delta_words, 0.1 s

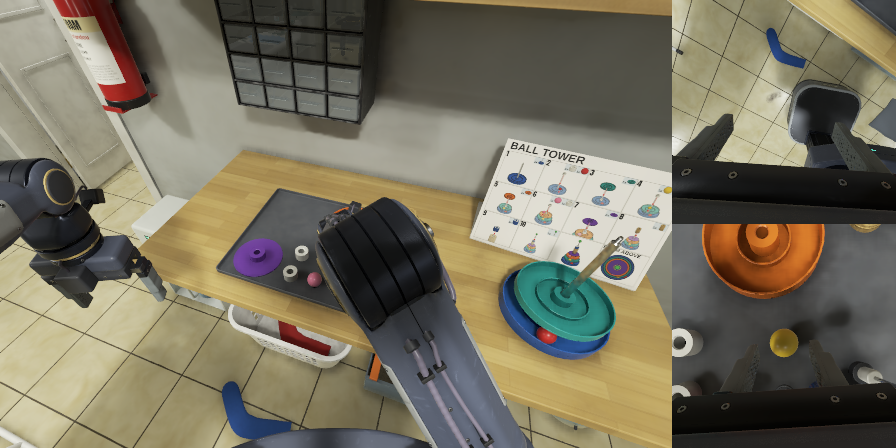R 32 626 496, 11 90 41, 97 0 -26, 54. L -354 442 272, 0 100 0, 100 0 10, 110. Base. Head 0 45. Camera 691, 0 71 71, 100 0 0

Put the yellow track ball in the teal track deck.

R right 3 down 26 away 10 tipaway 0 L right 0 B500500500 E501500
